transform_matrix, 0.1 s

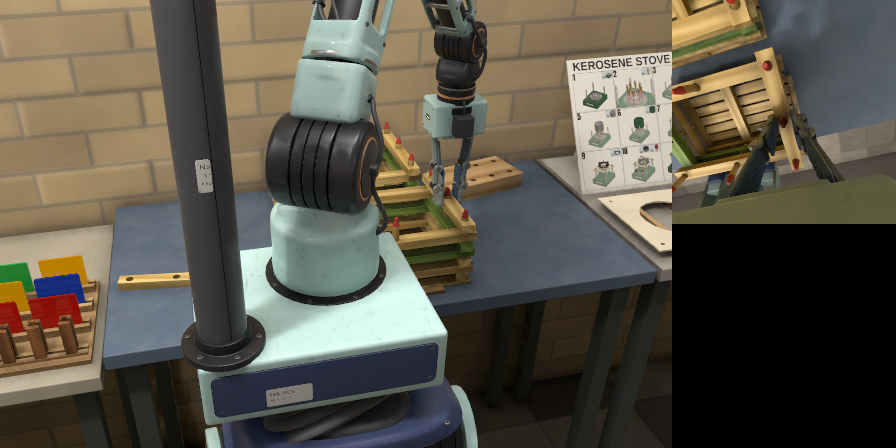R 372 -300 141, -1 0 -100, 1 -100 0, 23. Base. Camera -652 138 726, 84 -19 -51, -22 -98 -1
matrix: 1.000 0.006 -0.009 0.372 0.006 -1.000 0.000 -0.300 -0.009 0.000 -1.000 0.141; gripper: 0.023
base: 0.000 0.000 0.000

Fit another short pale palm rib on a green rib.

matrix: 1.000 0.007 -0.007 0.372 0.007 -1.000 -0.001 -0.300 -0.007 0.001 -1.000 0.135; gripper: 0.000
